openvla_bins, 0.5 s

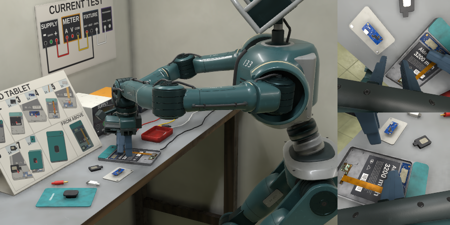R -164 129 1755, 2 88 -47, -98 -7 -18, 0. L -129 121 1664, 2 95 32, -14 -31 94, 30. Base. Camera 704, -3 -95 -32

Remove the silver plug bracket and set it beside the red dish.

128 128 128 128 128 128 0 173 115 172 129 195 151 69 128 128 128
